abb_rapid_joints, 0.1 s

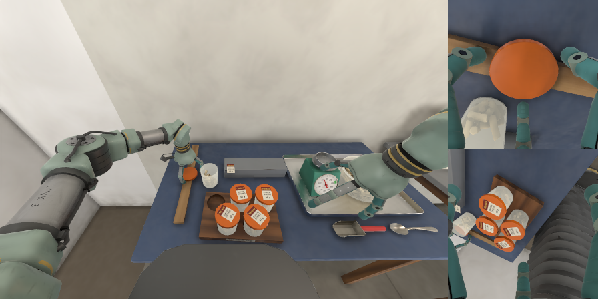R joints 104 79 -81 139 -108 103 36, 338 -292 1022, 21 22 -95, -97 13 -18, 142, tips 0 -83 146, 71 41 147, -71 41 146. L joints 85 25 -101 70 -116 90 64, 598 174 809, 0 0 -100, 70 71 0, 96, tips 0 56 147, 48 -28 146, -49 -28 147. Torso joints 324. Base. Head 0 40. Camera 111 -1 1368, 76 0 -65, 0 -100 0
T_ROB_R: MoveAbsJ [104.3,79.0,-80.7,139.2,-107.6,103.3,36.1], vmax, fine, tool0;
T_ROB_R: g_MoveTo 142.1;
T_ROB_R: Set_thumb [0.0,-82.6,146.4];
T_ROB_R: Set_index [70.8,40.9,146.8];
T_ROB_R: Set_middle [-70.9,41.1,146.4];
T_ROB_L: MoveAbsJ [85.4,25.0,-101.4,69.7,-116.1,90.4,63.9], vmax, fine, tool0;
T_ROB_L: g_MoveTo 96.2;
T_ROB_L: Set_thumb [0.0,56.1,146.5];
T_ROB_L: Set_index [48.4,-27.7,146.5];
T_ROB_L: Set_middle [-48.9,-28.3,146.7];
Set_torso [324.0];
Set_base [0.0,0.0,0.0];
Set_head [0.0,40.1];

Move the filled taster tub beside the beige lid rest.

T_ROB_R: Set_thumb [0.0,-82.7,146.7];
T_ROB_R: Set_index [70.3,40.6,147.3];
T_ROB_R: Set_middle [-70.9,41.0,146.5];
T_ROB_L: MoveAbsJ [85.1,25.0,-101.3,69.6,-116.3,90.1,64.0], vmax, fine, tool0;
T_ROB_L: g_MoveTo 96.8;
T_ROB_L: Set_thumb [0.0,56.0,146.4];
T_ROB_L: Set_index [48.6,-28.0,146.5];
T_ROB_L: Set_middle [-49.2,-28.5,146.7];
Set_base [-0.1,-0.1,0.0];
Set_head [0.1,40.1];
